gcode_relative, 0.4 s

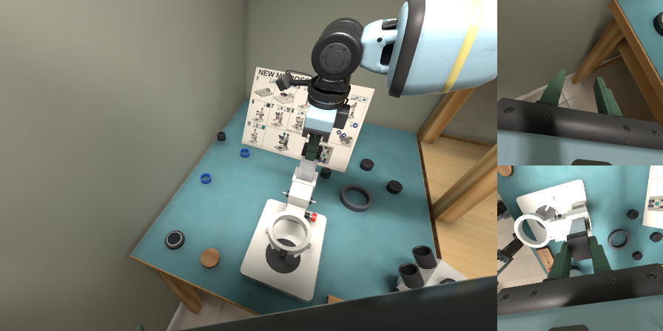R 479 -203 305, 2 -2 -100, 87 -50 2, 29. L 239 244 9, 66 22 -71, 39 -92 8, 46. Base. Head -8 47. Camera 135 -12 647, 68 -10 -73, -15 -99 0

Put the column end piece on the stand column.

T1 G91 G1 X0.7 Y0.2 Z-1.0 A0.0 B-0.2 C-0.2 S19.6
